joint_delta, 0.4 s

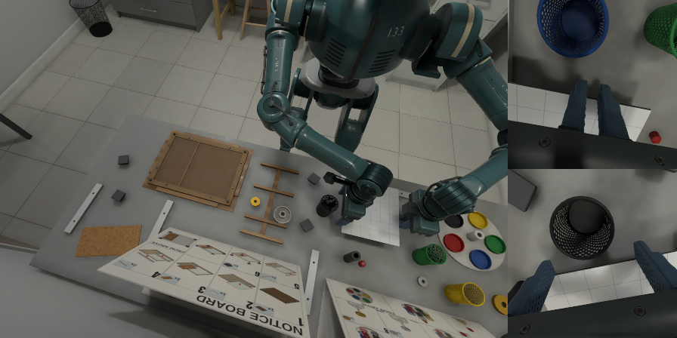R joints 73 -5 -79 64 -111 95 155, 482 76 64, 0 -4 -100, -100 -2 0, 91. L joints 67 49 -72 97 -106 93 136, 478 261 66, 0 3 -100, 100 2 0, 14. Torso joints 352. Base. Camera 779 -126 775, -44 -12 -89, -27 96 1

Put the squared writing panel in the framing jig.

R540496535516530533520499 L553502511517555538509499 B500500500
